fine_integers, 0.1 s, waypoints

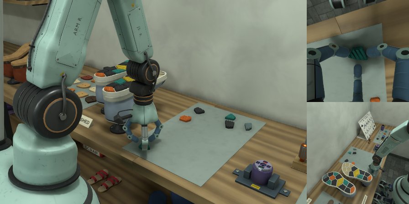R 260 5 16, 0 0 -100, 63 78 0, 37, tips 0 -27 133, 23 13 133, -23 13 133. Base. Camera -301 -620 542, 63 66 -41, 72 -70 0
25953,496,1616,-10427,-29581,-21,3720,0,-2656,13293,2343,1307,13265,-2286,1322,13276,0,0,0

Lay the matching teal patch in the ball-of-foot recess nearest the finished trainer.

25962,497,1428,-10421,-29588,-23,3787,0,-2649,13293,2355,1307,13258,-2328,1387,13295,-21,17,-4
